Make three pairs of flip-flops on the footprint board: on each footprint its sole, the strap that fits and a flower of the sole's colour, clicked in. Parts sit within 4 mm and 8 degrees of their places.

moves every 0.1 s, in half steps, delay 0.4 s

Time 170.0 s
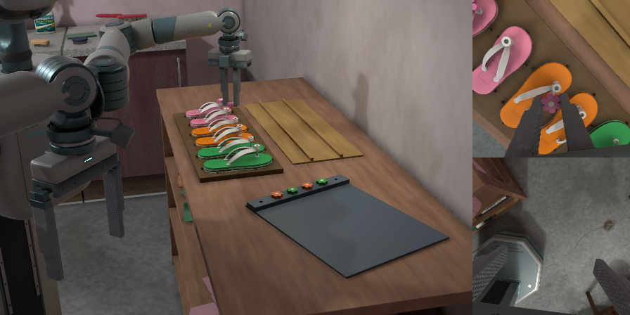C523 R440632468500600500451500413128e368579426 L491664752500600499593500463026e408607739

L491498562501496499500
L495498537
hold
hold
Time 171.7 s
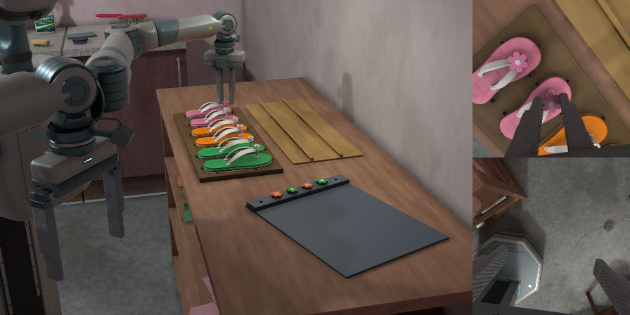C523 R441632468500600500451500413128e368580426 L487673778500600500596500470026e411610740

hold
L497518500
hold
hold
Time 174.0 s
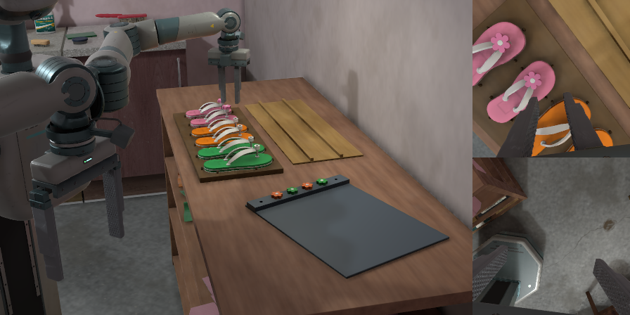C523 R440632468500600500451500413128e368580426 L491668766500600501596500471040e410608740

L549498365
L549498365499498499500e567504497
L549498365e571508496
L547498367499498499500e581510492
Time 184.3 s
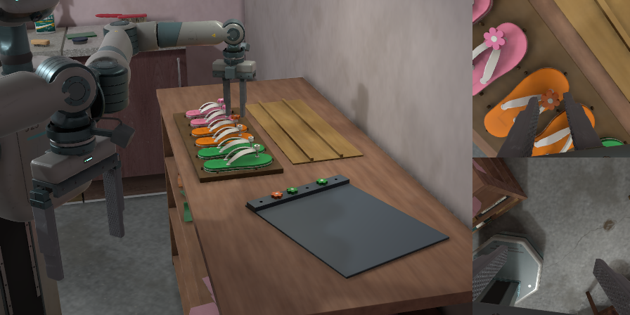C523 R440632468500600500451500413128e368580426 L494673749500600500596500471037e410607740

L525494360e554502500
L526496358e564504499
L528498360497502500500e577502496
L526500358e585506493
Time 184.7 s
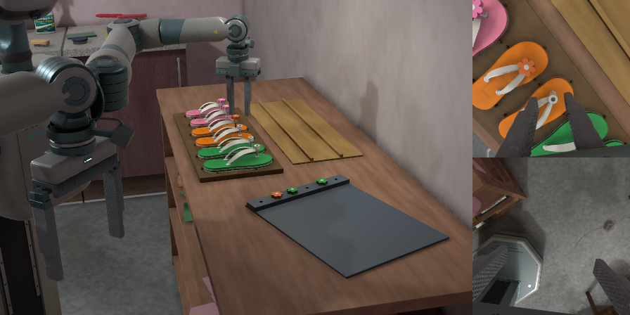C523 R440632468500600500451500413128e368580426 L498667731500600501596500471041e413606740

L526498358
L526496358
L526498358
L526498358
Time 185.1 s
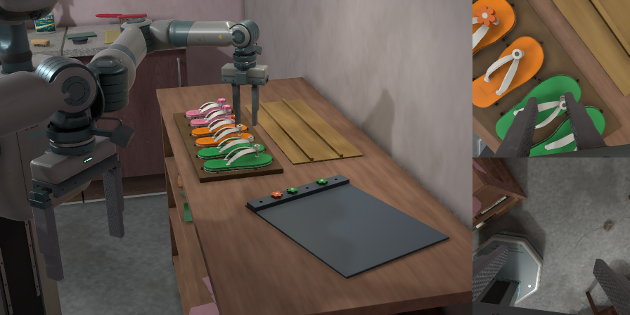C523 R440632468500600500451500413128e368580426 L503667708500600501595500470041e423606740

L528498360
L528498360
L525498360
L525500360
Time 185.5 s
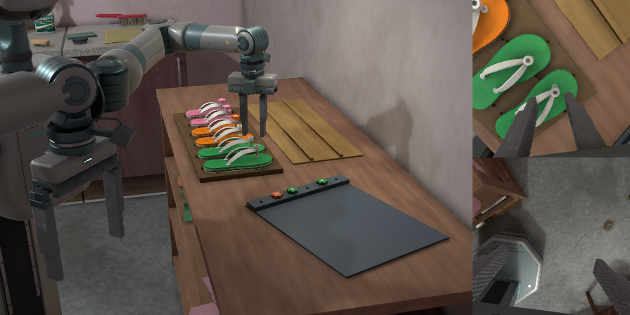C523 R440632468500600500451500413128e368580426 L508667687500600501595500470041e440606737

L525500360
L526506361499502499500
L526514367
L521528385e599520419
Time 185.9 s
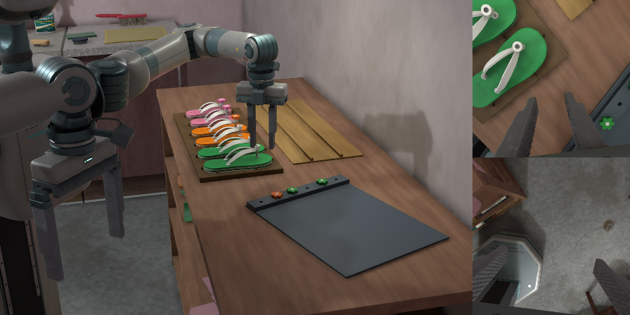C523 R440632468500600500451500413128e368580426 L514667660500600500595500470041e462608730

L517540407e576514429
L510546443e544516456
L503544470e523512477
L499530490
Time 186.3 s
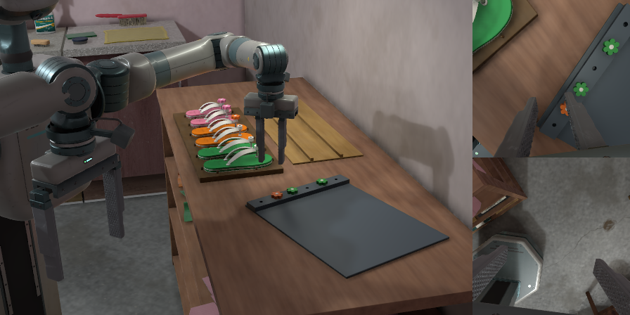C523 R440632468500600500451500413128e368580426 L519669637500600500595500469041e484612717

L499514499
hold
hold
hold
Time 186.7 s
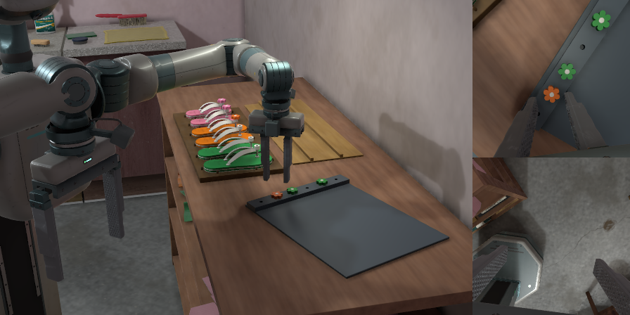C523 R440632468500600500451500413128e368580426 L521676627500600500595500469041e494615708

L497510500500502500500
L497524500
L499536501
L500540500500502500500
L500536500
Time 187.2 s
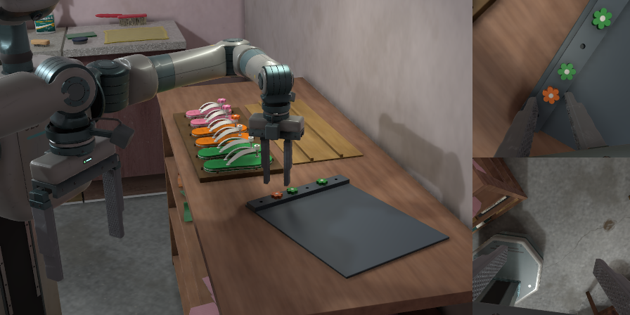C523 R440632468500600500451500413128e368580426 L521678627500600500595500469041e494615708

L497528500
L497516500
hold
hold
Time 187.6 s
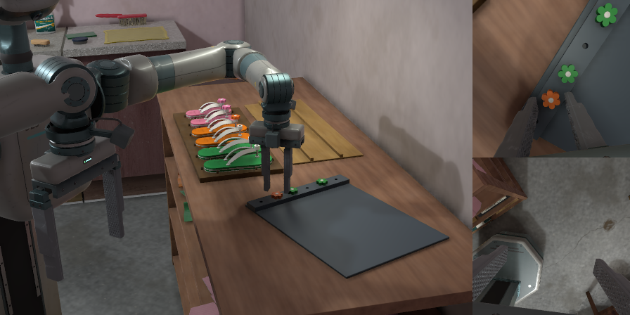C523 R440632468500600500451500413128e368580426 L521684627500600500595500468041e494617708

L499500501500500500460
hold
hold
hold
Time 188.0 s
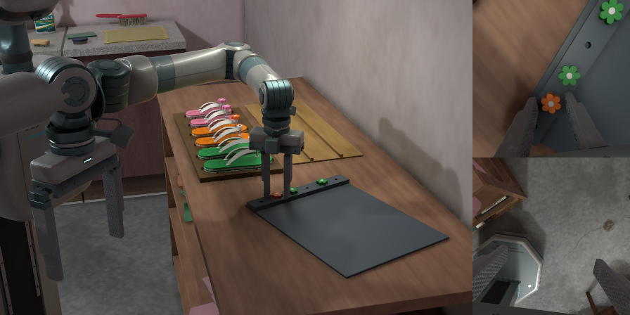C523 R440632468500600500451500413128e368580426 L521687627500600500595500468041e494618708

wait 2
L499474501
L497448503
L495414515
L491398532
L484400563
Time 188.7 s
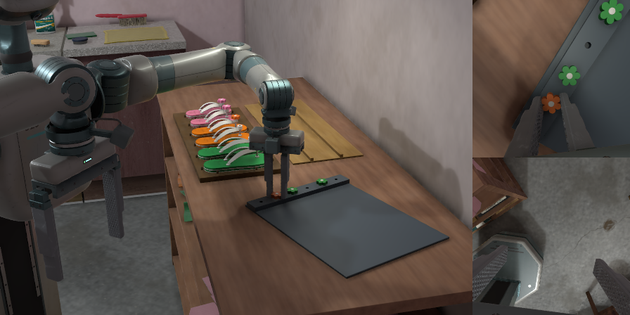C523 R440632468500600500451500413128e368580426 L521687627500600500595500468026e494618708

L479416591
L474444615
L473468629
L470486634
